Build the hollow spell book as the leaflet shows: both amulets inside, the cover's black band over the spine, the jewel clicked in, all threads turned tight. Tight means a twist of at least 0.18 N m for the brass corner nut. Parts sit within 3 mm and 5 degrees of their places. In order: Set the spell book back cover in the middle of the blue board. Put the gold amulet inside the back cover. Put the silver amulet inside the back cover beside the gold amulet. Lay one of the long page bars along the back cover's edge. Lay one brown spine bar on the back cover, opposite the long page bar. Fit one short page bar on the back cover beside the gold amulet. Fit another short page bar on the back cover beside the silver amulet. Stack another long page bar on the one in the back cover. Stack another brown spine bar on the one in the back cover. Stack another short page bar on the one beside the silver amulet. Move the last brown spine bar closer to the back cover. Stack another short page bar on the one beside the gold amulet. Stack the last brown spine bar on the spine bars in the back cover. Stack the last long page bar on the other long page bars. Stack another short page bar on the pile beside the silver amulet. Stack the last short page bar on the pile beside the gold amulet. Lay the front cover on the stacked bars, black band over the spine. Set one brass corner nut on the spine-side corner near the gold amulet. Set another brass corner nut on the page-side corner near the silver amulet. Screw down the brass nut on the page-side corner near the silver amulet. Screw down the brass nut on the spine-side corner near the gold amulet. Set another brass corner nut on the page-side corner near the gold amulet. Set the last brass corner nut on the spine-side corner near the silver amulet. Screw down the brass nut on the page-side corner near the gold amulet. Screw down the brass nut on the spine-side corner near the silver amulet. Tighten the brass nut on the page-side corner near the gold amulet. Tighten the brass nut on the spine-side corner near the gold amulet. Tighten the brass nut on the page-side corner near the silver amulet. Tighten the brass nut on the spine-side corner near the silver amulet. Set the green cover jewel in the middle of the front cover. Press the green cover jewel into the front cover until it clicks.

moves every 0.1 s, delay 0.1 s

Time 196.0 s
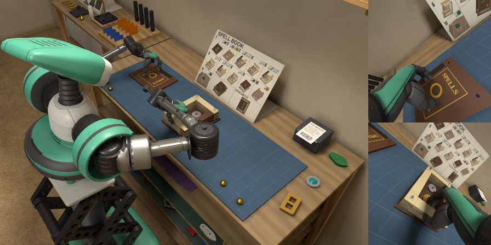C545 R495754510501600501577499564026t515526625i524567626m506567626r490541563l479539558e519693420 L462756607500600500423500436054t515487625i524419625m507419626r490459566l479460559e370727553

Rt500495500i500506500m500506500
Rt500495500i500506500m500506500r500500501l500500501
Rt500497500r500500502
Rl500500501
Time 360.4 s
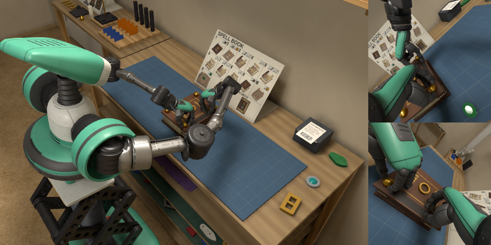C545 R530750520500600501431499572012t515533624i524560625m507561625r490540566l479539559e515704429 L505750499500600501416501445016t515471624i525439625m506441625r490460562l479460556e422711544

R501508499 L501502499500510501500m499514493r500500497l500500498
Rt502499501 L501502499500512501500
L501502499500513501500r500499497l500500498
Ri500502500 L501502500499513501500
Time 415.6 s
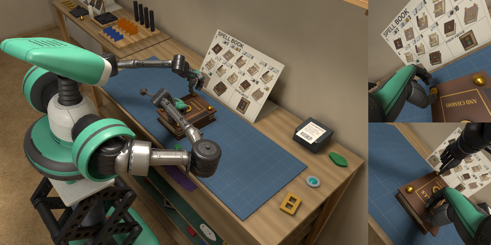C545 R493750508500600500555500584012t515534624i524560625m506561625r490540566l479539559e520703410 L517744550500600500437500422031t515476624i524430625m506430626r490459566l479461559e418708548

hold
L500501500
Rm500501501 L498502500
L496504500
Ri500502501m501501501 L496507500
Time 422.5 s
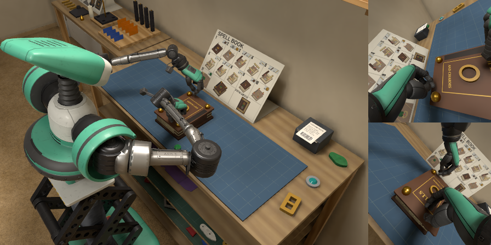C545 R493749508500600501555499584012t515533624i524560625m506560625r490540566l479539559e520703410 L515747550502600499404502530000t515442617i524448621m504446620r490460561l479461556e410711552

Rt501501501 Li501487502m502489502r500499503
L498502502500498501500t500518502r500499502l500500501
L497502502500496501500t501519502m502500501
L497502502500488501500t502520502i499501501
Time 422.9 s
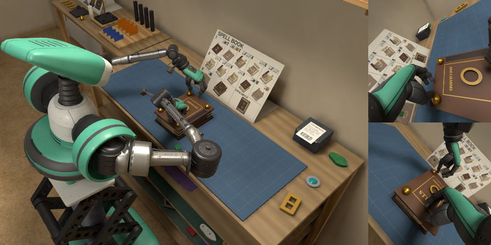C545 R493749508500600501555500584012t515534625i524561626m506560625r490540566l479539559e520703410 L516746549502600499404502528020t513464623i526429624m505429624r490459565l479461559e410711552

R501508499i499500499m500501500 L498502503500479501500t502521502
Rt500499499 L497501503500472501500t501521501i499501501
R501507499i500499499 L497500502500468501500t501522501
L497501501500466501500t501519500i499501500m500501500
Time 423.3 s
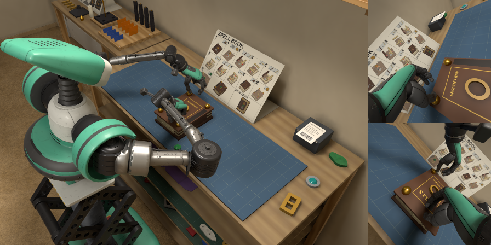C545 R493750508499600500555500584012t516534624i523561625m506561625r490540566l479539559e520703410 L516745549501600500400501495030t517475624i525430625m506430625r490459566l478461559e408710553

Ri500500501 L500498501500466500500t500502500
L501496500500468500500t499491500e511495496
Ri500501501 L501495500500468500500t499488501e514494495
Rm500501501 L501496500500471501500
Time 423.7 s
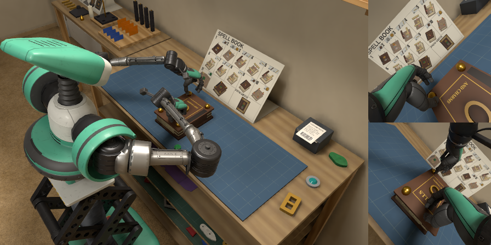C545 R493750508500600500555500584012t515533624i523559625m506560625r490540566l479539559e520703410 L515745550501600500411501453039t516484624i524431625m506431625r490459566l478461559e409710553

Rt499500501 L500498500500476501500
R500507499i501502501 L501498500501483500500
Rm500501501 L500499500501490500500
L500500500500495501500
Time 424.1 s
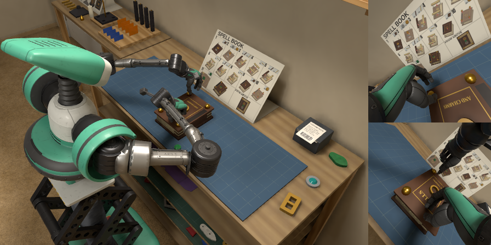C545 R493749508500600500555500584011t515534625i523559625m506561625r490540566l479539559e520703410 L515743550501600500435501424030t516476625i524431625m506431625r490459566l478461559e415709550

Ri501502501
Ri501503501
Rt499498500
hold
R500507499
hold
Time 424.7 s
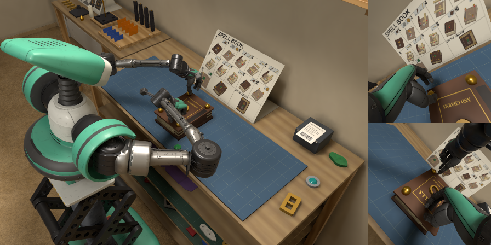C545 R493749508500600500555500584011t515534624i524559625m506560625r490540566l479539559e520703411 L515743550500600500437500422030t516476625i524431625m506431625r490459566l478461559e416709549

Ri500504501
Ri500505501
hold
Rm501501501
Rt499498500i501505501 L500497501
L500493501
L494494503
L486499506
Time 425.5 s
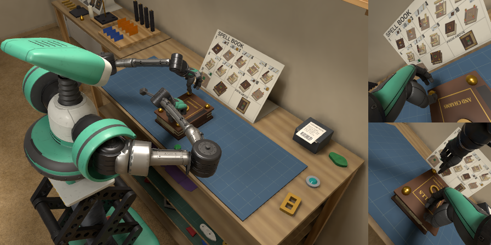C545 R493750508500600500555500584012t515533624i523560625m507560625r490540566l479539559e520703411 L514742550500600500437500422030t516476625i524431625m506431625r490459566l478461559e416708549

Rm500502501 L486504506
L493507504
Rt499499501 L499506502
Rm500502502
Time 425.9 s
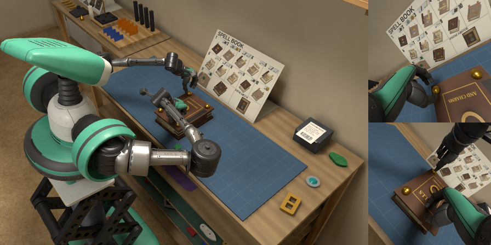C545 R493750508500600500555500584012t515533624i524560625m507560625r490540566l479539559e520703411 L510743552500600500437500422030t516476625i524431625m506431625r490459566l478461559e412709552

Ri501505502 L501501500
hold
hold
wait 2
L501503500
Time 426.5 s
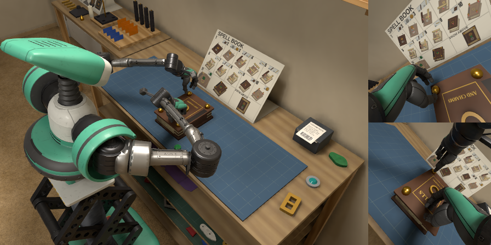C545 R493749508500600500555500584012t515533625i524560626m506560626r490540566l479539559e520703411 L510743552500600500437500422030t516476625i524431625m506431625r490459566l478461559e412709552

Ri501504501m499503501 L501507500499500499500
L500510500
Rt500498500 L500511501
L501510500
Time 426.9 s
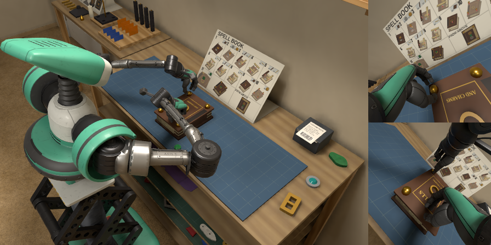C545 R493749508500600500555500584012t515533625i524561626m506560626r490540566l479539559e520703411 L510746552501600499437500422030t516476625i524431625m506431625r490459566l478461559e411711552

L501508500t499497500i500502500m500502500
Rm501502501 Lt499495500i500504500m500504500
Rt500499500 Lt500495500m500505500
Lt500495500i500504500m500505500
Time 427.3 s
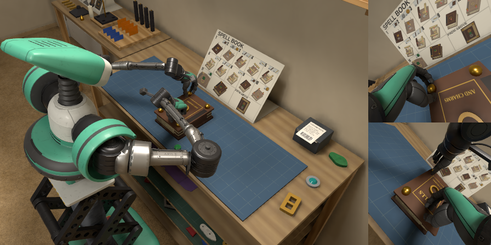C545 R493749508500600501555499584013t515533624i524560626m506560625r490540566l479539559e520703410 L510749551501600499437500422026t515473625i524433625m506432625r490459566l478461559e411712551

Lt500500499i500504500m500505500
Rt501500500 Li500504500m500499500
L500501501500501500500t500497499i499500500m500501499
Rt500501500i501504500 Lt501484496i499505498m500506497r500500498l501500499
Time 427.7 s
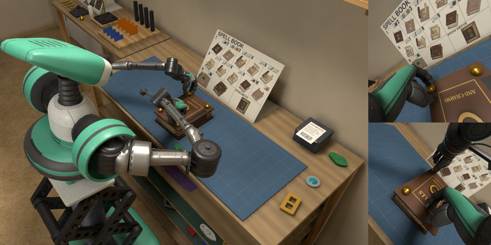C545 R493749508500600501555499584013t515532624i524560626m506560625r490540566l479539559e520703410 L510749552501600499437500423022t515473624i524437625m506435626r490459566l478461559e411712551

Lt503474492i498510497m500512496r500500497l501500497
Rt500501500 Lt503474491i498511496m500512495
Ri500502501m500502501 L501500501i498511496r500500497l501500497
Lr500500497
Rt500501500i500501501 L501500501500505500500l500500498
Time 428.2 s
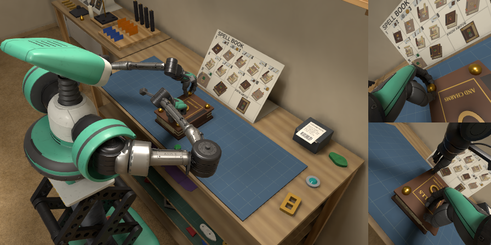C545 R493749508500600500555500584014t515533624i524562625m506561625r490540566l479539559e520703411 L510749551501600499436500423018t515469624i524437625m506437625r490460563l479461556e410712552

Ri500501501 L501499501500510500500r500500497l500500498e494496504
Ri500500501 L501499501500512500500t502474491i498512496m499512495l500500498
L501499501500512500500t502474490r499500497l500499498
L501499500500512500500t502472489i498514496m499512495l500499498
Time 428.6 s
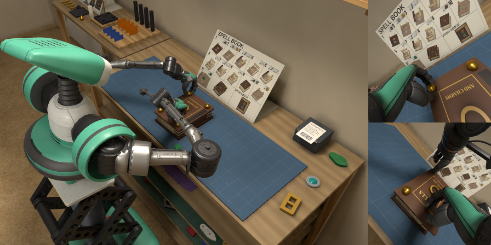C545 R493749508500600501555500584013t515533624i524562626m506561625r490540566l479539559e520703410 L510749552500600499429500429017t516469624i524437625m506437625r491460560l479461554e408711553

Ri500501500m500501500 L501500500500512500500t502469487i498515495m500514494r500499498
R500507498i500501500 L501500501500512500500t503467485i498517494m500515493l500499499
L501499500500512500500t502467485r500499499
L501499500500512500500r499499499l500499499
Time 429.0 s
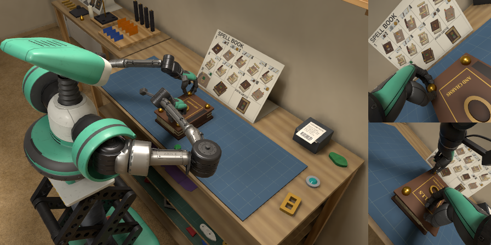C545 R493749508500600501555499584013t515534624i524561625m506561625r490540566l479539559e520703410 L510749552500600499417500445017t517469624i524437625m506438625r490459557l479459552e405711554

Rt500499500 L501499500500513500500
Ri500500501m501500501 L501499500500513500500
L501499500500512500500t497468486r500498499
L501499500500512500500
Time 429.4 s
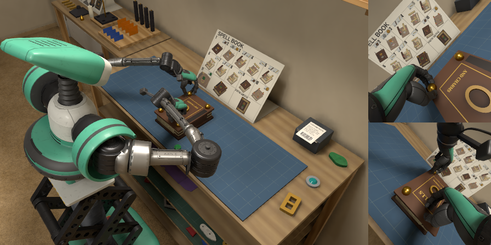C545 R493749508500600501555499584013t515533624i524561625m506561625r490540566l479539559e520703410 L510749552500600500408500461015t520468624i525437625m506439625r490458556l478458551e403711555

L501499499499512500500
Ri500501500 L501499499499509500500t493469486
Rm500501500 L500499499499506500500
Rm499501500 L500499499500505500500
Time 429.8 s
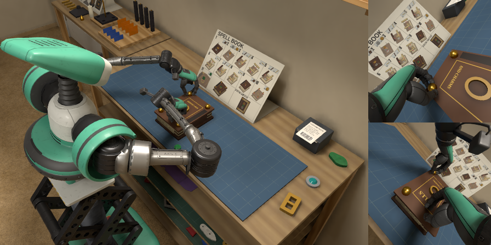C545 R493749508500600501555499584012t515533624i523560626m507560626r490540566l479539559e520703410 L510749552500600500403500474015t522468624i525437625m505439624r490457556l478458551e402711555

Ri501501500 L500500500500499500500t491469486m500512494
hold
hold
hold
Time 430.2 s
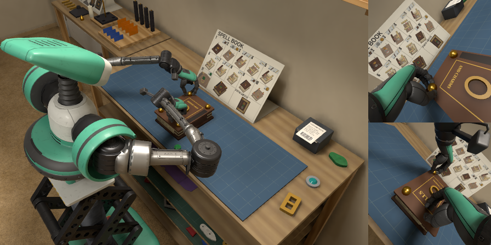C545 R493749508500600501555499584012t515533624i524560625m506561625r490540566l479539559e520703410 L510749552501600500403501476015t519468624i525437625m505439624r490457556l478458551e402712555

hold
L500499500500500501500t495476491i497513496m501509496
L501500500500499501500t497492498i499504499m500503499
Lt500501500i500499500m500499500
Ri499500500 L500500500500499500500t500501500
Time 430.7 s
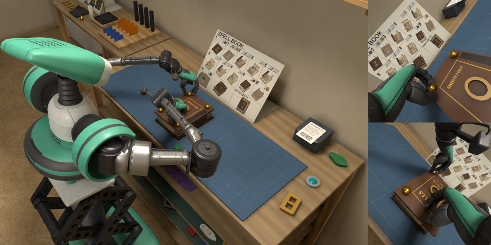C545 R493749508500600501555500584012t515533624i524560625m506561625r490540566l479539559e520703410 L510749552501600500403501474016t519469624i524436625m505439624r490457556l478458551e402712555

L500500500500498500500t500501500i500498500m500498500
Rm501500501 L500499500t500501500i500498500m500498500
R500507498 L500494500500502501500t499506500i500495500m500494500r500501501l500501501
Rt500500501 L502487499t498506500i499495500m501493500r500500503
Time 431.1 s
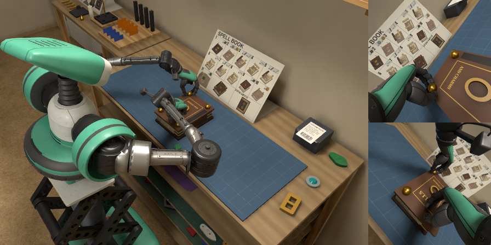C545 R493750508500600501555500584012t515533624i523561625m506560625r490540566l479539559e519703410 L510749552501600500404501473022t519471625i525433626m505436625r490457556l478458551e402712555

L507480493500497500500t497504500i499497500r500501504l500501504
L514477485499490500500i499500500m501498500r500502507
L523485475500481500500t498500500l501501506
L530495467500474501500i500501500r500500503
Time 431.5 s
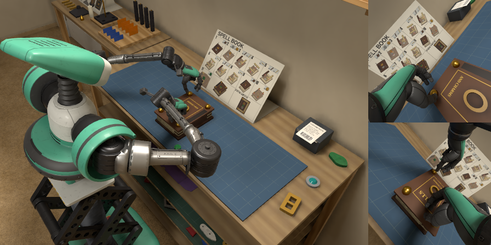C545 R493749508500600500555500584011t515534625i523561625m507560625r490540566l479539559e520703410 L513741549501600499405500468031t516476625i524429626m506430625r490458560l478460554e407709554

Rt500498500 L533500464500472501500i500501500r500500502l501501504e548493471
Rm499501501 L531500466501473500500r500500502e547491467
L526501472501477500500
Ri501500500m499501501 L520504478500483500500r500501501
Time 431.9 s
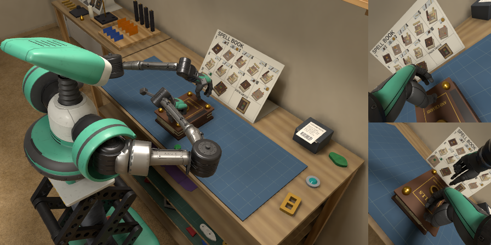C545 R493749508500600500555500584011t515534624i523560625m506560625r490540566l479539559e520703411 L527740533500600499427499431031t515476625i524431625m506430625r490459565l479461559e425706543

Rt500498500 L511507488500490500500
L504509495
L501506499500499500500
hold
